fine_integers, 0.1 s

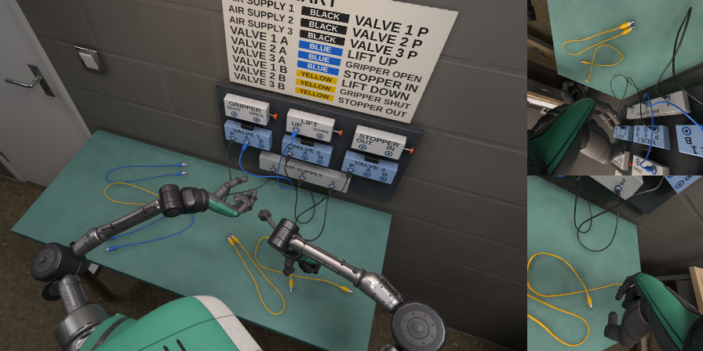R 453 -86 117, -35 5 -93, 73 -61 -31, 12, tips 17 28 107, 17 66 108, 6 44 74, -10 40 66, -21 39 59. L 578 103 269, 89 -46 3, 24 54 81, 29, tips 15 -25 124, 24 -69 125, 6 -68 125, -10 -40 66, -22 -39 60. Base. Camera 50 -138 1104, 56 20 -80, 34 -94 -1
45321,-8586,11689,-26146,-12724,4477,1230,1730,2774,10688,1735,6647,10805,627,4361,7429,-959,3997,6599,-2137,3906,5945,57811,10343,26875,10077,11748,3718,2878,1522,-2476,12417,2370,-6864,12513,594,-6842,12527,-980,-4018,6610,-2160,-3920,5979,0,0,0

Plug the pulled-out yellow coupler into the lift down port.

44774,-8537,10104,-27648,-11065,3457,1213,1727,2782,10686,1734,6636,10798,624,4367,7469,-971,4011,6543,-2094,3919,5927,57810,10351,26882,10076,11747,3720,2898,1532,-2464,12418,2368,-6868,12511,593,-6856,12533,-987,-4002,6656,-2143,-3923,5986,-1,0,0
